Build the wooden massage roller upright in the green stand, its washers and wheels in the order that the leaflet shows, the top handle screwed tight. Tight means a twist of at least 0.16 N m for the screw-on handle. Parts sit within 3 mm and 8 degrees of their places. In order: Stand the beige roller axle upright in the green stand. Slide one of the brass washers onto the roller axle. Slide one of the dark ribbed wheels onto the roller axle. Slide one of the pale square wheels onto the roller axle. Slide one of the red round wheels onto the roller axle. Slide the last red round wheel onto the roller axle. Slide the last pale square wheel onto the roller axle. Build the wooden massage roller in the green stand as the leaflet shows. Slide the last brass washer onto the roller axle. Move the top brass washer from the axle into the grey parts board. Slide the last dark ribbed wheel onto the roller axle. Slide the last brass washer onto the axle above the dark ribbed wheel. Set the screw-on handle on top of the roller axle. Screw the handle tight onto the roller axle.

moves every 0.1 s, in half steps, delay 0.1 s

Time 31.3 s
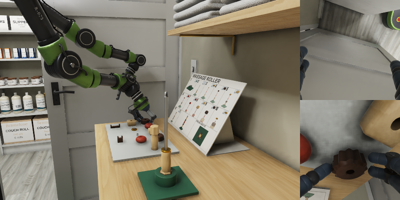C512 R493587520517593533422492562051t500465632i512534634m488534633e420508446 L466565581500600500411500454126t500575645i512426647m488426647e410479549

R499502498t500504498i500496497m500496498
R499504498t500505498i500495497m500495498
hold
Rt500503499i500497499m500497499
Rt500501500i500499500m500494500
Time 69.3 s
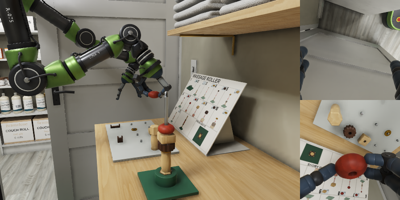C512 R504537449513593534419490558037t500473629i512528631m488527630e405516417 L466565581500600500411500454126t500575645i512426647m488426647e410479549

R514416371498510499500
R513422377498510501500
R513434381498510501500
R512444385498510499500
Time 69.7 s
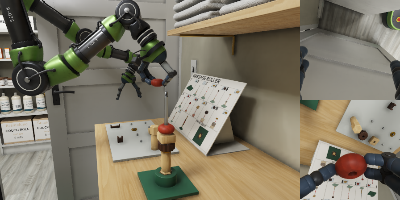C512 R507523426515593533423490563037t500473629i512528631m488527630e410516415 L466565581500600500411500454126t500575645i512426647m488426647e410479549

R512460387500510500500
R509470389500510500500
R509482391500510500500
R508492394498508499500
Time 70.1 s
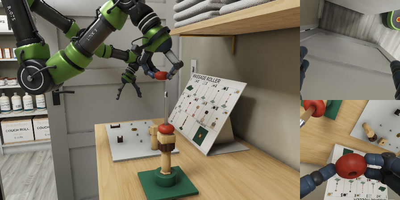C512 R509516407517593532427490568037t500473629i512528631m488527630e417514411 L466565581500600500411500454126t500575645i512426647m488426647e410479549

R508498409498508499500
R506502425
R502502453
R500502477
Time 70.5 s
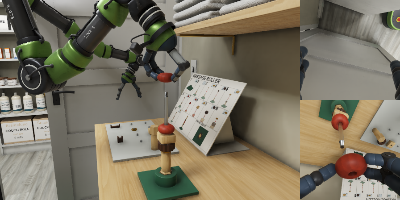C512 R511516391518593531430490571037t500473629i512528631m488527630e421513407 L466565580500600500411500454126t500575645i512426647m488426647e410479549

hold
hold
hold
R498498501500502500500
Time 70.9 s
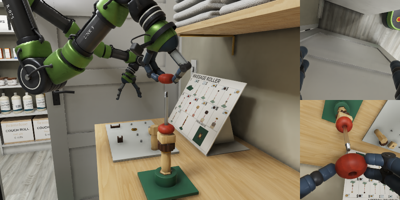C512 R511516390519593531430491571037t500473629i512528631m488527630e421513406 L466565581500600500411500454126t500575645i512426647m488426647e410479549

hold
R498508499504500499500
R498518499506498500500
R496528499506498500500
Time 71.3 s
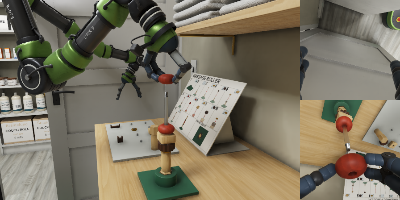C512 R511517390519593532430490571037t500473629i512528631m488527630e421513406 L466565581500600500411500454126t500575645i512426647m488426647e410479549

R496532499
R496534499
R496538499
R496542499
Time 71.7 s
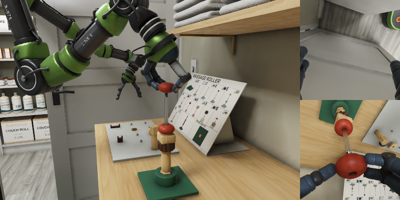C512 R511523390519592534430488570037t500473629i512528631m488527630e418514406 L466565580500600500411500454126t500575645i512426647m488426647e410479549

R498548499
R498558501
R498566501
R498566501
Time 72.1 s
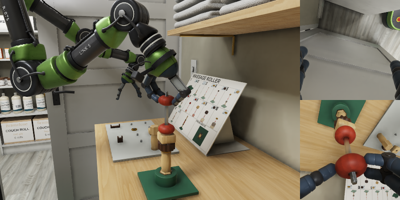C512 R511532390518592534430488570037t500473629i512528631m488527630e414515407 L466565581500600500411500454126t500575645i512426647m488426647e410479549

R496562501
R496552499
R496540499
R496524499
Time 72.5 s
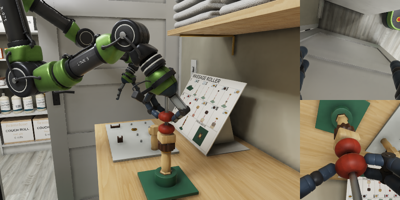C512 R511543390518592534430488570037t500473629i512528631m488527630e410515409 L466565581500600500411500454126t500575645i512426647m488426647e410479549

hold
hold
hold
hold
R499498502t500502499i500497499m500499500
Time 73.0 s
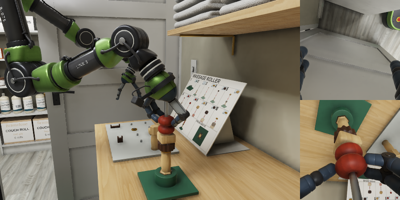C512 R511545389519592534430489570037t500473629i512528631m488527630e409516409 L465565581500600500411500454126t500575645i512426647m488426647e410479549

Rt500499500i500499500m500499500
R498496499t500498500i500502500m500502500
R497492497t500497500i500503500m500503500
R485484488t500497500i500504500m500505500
R469472477t500495502i500505503m500505502
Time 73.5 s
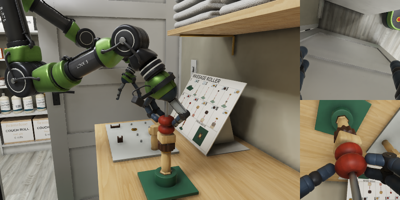C512 R511544389519592534430488570041t500471629i512529631m488528630e409516409 L466565581500600500411500454126t500575645i512426647m488426647e410479549

R444462470500496500500i500503502
R427454480498490499500
R417464523496480499500
R420478574494470498500
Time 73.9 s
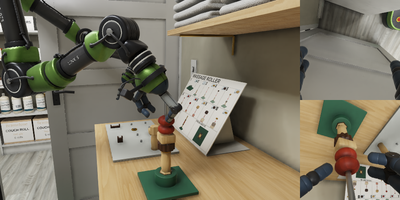C512 R503539385518592534428489569050t500466631i512533633m488533632e406516410 L466565581500600500411500454126t500575645i512426647m488426647e410479549

R424492614492462498500
R428498634492456498500
R436504644492454498500
R450508648492452498500
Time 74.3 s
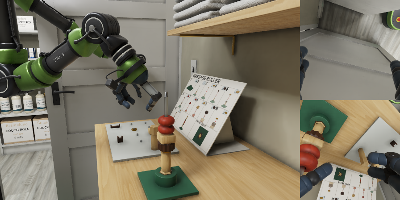C512 R490536401513594533416493553050t500466631i512533633m488533632e392517415 L465565581500600500411500454126t500575645i512426647m488426647e410479549

R471516652493452496500
R492522651493452496500
R517530650495452496500
R538534649494452498500
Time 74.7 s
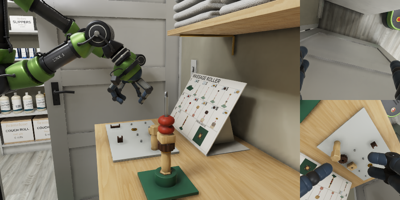C512 R484539428505595529404497528050t500466631i512533633m488533632e383516413 L465565581500600500411500454126t500575645i512426647m488426647e411478549

R556538644494454498500
R566540640495456497500
R565542627495458497500
R560546616495464497500
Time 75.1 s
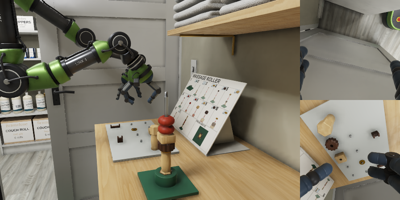C512 R492545452498597525400498500050t500466631i512533633m488533632e396517414 L466565581500600500411500454126t500575645i512426647m488426647e411478549

R549556600497470497500
R541568586497476497500
R529578570499482498500
R520584557499486498500
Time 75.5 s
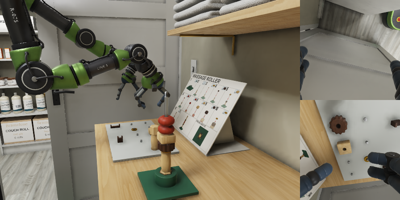C512 R501555471495598521402499480050t500466631i512533633m488533632e409516420 L466565581500600500411500454126t500575645i512426647m488426647e410479549

R510582540
R503572526501496498500
R498546514
R498520506
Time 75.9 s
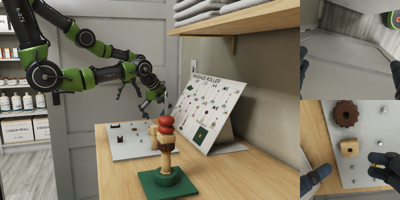C512 R503569479494598520403499474050t500466631i512533633m488533632e413515423 L466565581500600500411500454126t500575645i512426647m488426647e410479549

hold
hold
R498520501
R497542505t500500499i500499498m500500499
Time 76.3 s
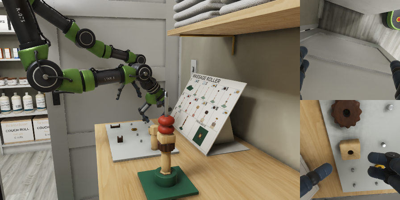C512 R503572480494598520404500474050t500466631i512533633m488533632e413515423 L465565581500600500411500454126t500575645i512426647m488426647e410479549

R495562511
R494566513
R495560511
R495548509
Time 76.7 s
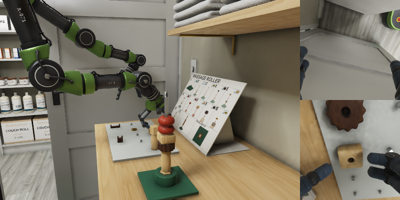C512 R503581482494598520404499474049t500466630i512532631m488533631e414514424 L466565581500600500411500454126t500575645i512426647m488426647e410479549

R497528505
hold
R498502499
hold
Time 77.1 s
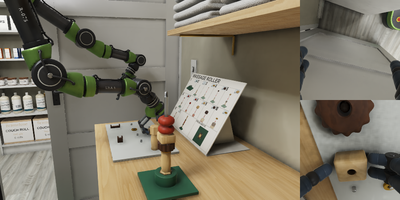C512 R503588483494598520404499474049t500466630i512532631m488533631e415514425 L466565581500600500411500454126t500575645i512426647m488426647e410479549

hold
R498500499t500505499i500495499m500495499
hold
R498500499i500495500
Rt500505500i500495500m500495500
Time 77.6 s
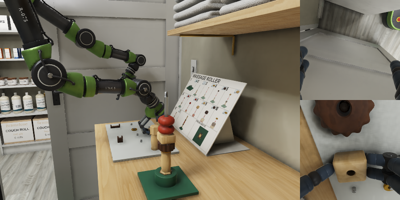C512 R503588483494598520404500474042t500470629i512528630m488529630e415514425 L466565581500600500411500454126t500575645i512426647m488426647e410479549

Rt500505500i500495500m500495500
Rt500501500i500499500m500499500
Rt500502498i500498499m500499499
R499498498t500505497i500497498m500497498
R499484498t500506497i500496498m500496498
R499466498
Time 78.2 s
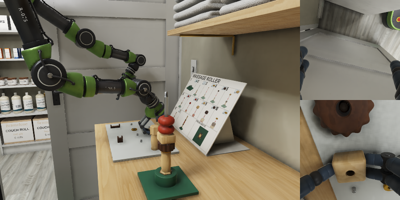C512 R503588483494598520404500474038t500472629i512527631m488527630e415514425 L466565581500600500411500454126t500575645i512426647m488426647e410479549

R499442498i500495499m500496499
R498422491500504500500
R499402465500516500500
R504388433500532500500
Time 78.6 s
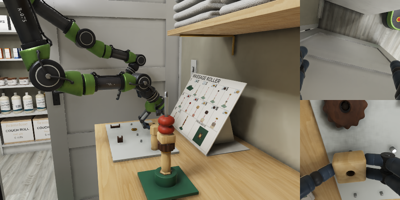C512 R503580483495598520403500474037t500473629i512526630m488527630e414514424 L466565581500600500411500454126t500575645i512426647m488426647e410479549

R505386406500546500500
R506390388500556500500
R507394382499560502500
R508394380499562502500
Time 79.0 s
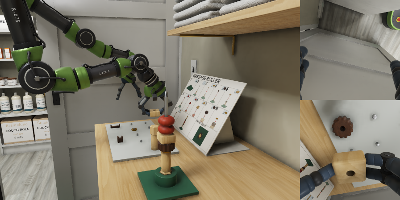C512 R504561469500598521400500498037t500473629i512526631m488527630e408516419 L466565581500600500411500454126t500575645i512426647m488426647e410479549

R508396380498562501500
R508396380498562501500
R508394380498562501500
R508394380498560501500
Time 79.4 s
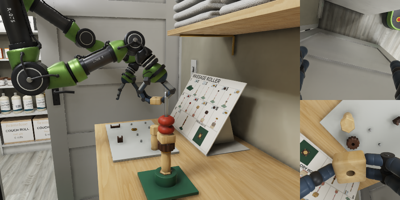C512 R506543448507598520406500534037t500473629i512526631m488527630e407516417 L466565581500600500411500454126t500575645i512426647m488426647e410479549

R507400382498560501500
R508406386498558499500
R508418388498556499500
R507432390499552502500
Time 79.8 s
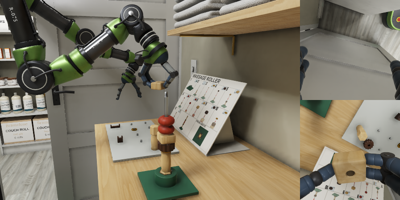C512 R507525428514598516424500565037t500473629i512526631m488527630e413515417 L466565581500600500411500454126t500575645i512426647m488426647e410479549

R507450390499550502500
R509462391498548501500
R508476392498546499500
R507486396498544499500
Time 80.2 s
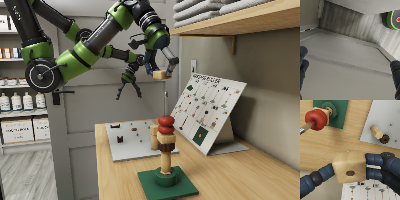C512 R509515408518598512447499585037t500473629i512526631m488527630e421513414 L466565581500600500411500454126t500575645i512426647m488426647e410479549

R504496408498540499500
R504502424498532501500
R500502452499520502500
hold
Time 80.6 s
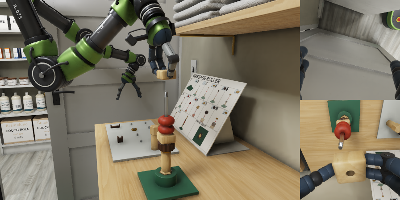C512 R511514392520598507469500595037t500473629i512526631m488527630e425512411 L466565581500600500411500454126t500575645i512426647m488426647e410479549

hold
R498498499498500499500
hold
hold
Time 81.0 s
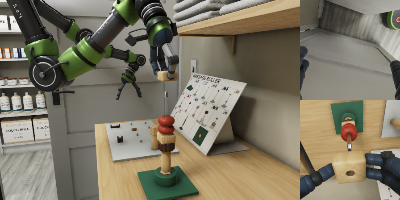C512 R511514389519598506473499596037t500473629i512526631m488527630e426512410 L466565581500600500411500454126t500575645i512426647m488426647e410479549

hold
hold
R496498501
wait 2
R494506500503502503500
R494514500505504505500
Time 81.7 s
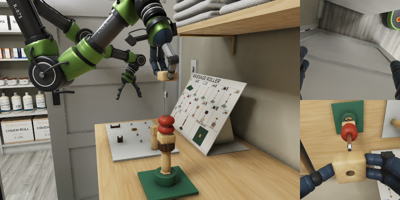C512 R511514389519598505473500596037t500473629i512526631m488527630e426512410 L466565581500600500411500454126t500575645i512426647m488426647e410479549

R494524500
R496530501
R496532501
R496532501
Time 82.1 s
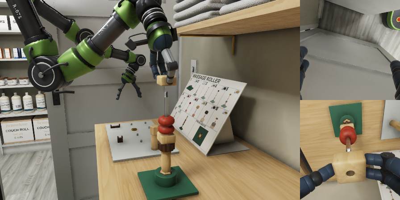C512 R510518389517598507475497597037t500473629i512526631m488527630e425512410 L466565581500600500411500454126t500575645i512426647m488426647e410479549

R498532499t500504500i500495498
R498534499
R498540499
R498546501
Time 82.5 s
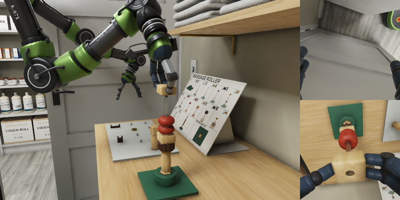C512 R510524389517598507475497597037t500472630i512526630m488527630e422513411 L466565581500600500411500454126t500575645i512426647m488426647e410479549

R498554501
R496558501
R496552499t500506498
R496540499
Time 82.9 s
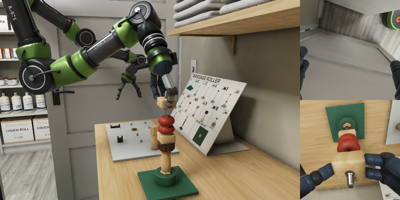C512 R510534389517598507475497597037t500472630i512526630m488527630e418514411 L466565581500600500411500454126t500575645i512426647m488426647e410479549

hold
R498510501
hold
R498500499
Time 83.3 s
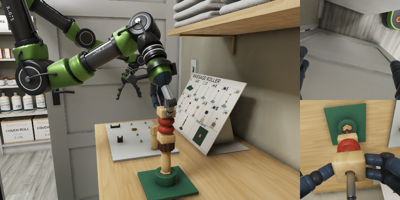C512 R510539389517598507475497597037t500472630i512526630m488527630e416515411 L466565581500600500411500454126t500575645i512426647m488426647e410479549

hold
R498500499t500504498i500497499m500497499
Rt500501500i500499500m500499500
R498498499t500499500i500501500m500501500
R498496499t500498500i500502500m500502500
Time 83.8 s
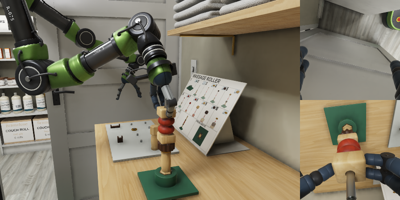C512 R510539389517598507475497597037t500472629i512526630m488527630e416515411 L466565581500600500411500454126t500575645i512426647m488426647e410479549

R494492498t500497500i500503500m500503500
R480484497t500496500i500504500m500504501
R460474493t500495503i500505503m500505503
R435466495
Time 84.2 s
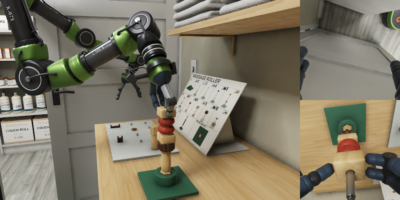C512 R509538389517598507475497597044t500469630i512529630m488530631e415515411 L466565581500600500411500454126t500575645i512426647m488426647e410479549

R417466507502496501500i500503502
R416486542502490501500t500499500
R425512579502484501500
R437536611500480500500
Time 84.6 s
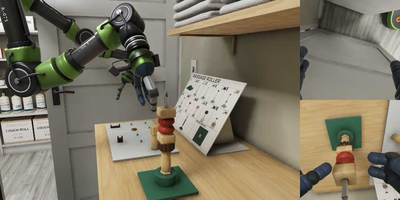C512 R497533391517598508473497596051t500465632i512533633m488534633e406516412 L466565580500600500411500454126t500575645i512426647m488426647e410479549

R449546627500478500500
R467552636502476501500
R485556639504476501500
R506558638504476501500
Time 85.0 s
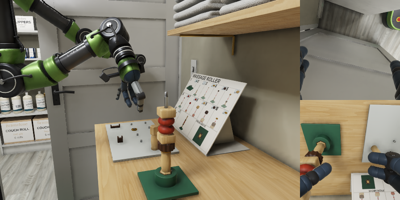C512 R488540411516598510461497592052t500465632i512534633m488534633e392517413 L465565581500600500411500454126t500575645i512426647m488426647e410479549

R525558637504474499500
R544554636502474499500
R555552633502476499500
R560552624502478499500
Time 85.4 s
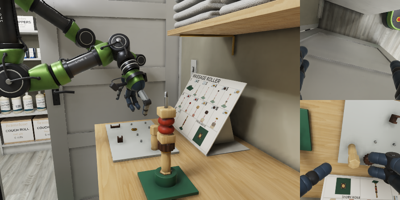C512 R491550435514598513447497585052t500465632i512534633m488534633e396517414 L465565581500600500411500454126t500575645i512426647m488426647e411479549

R557554611504480499500
R548564590504484499500
R539572571502488499500
R527572547
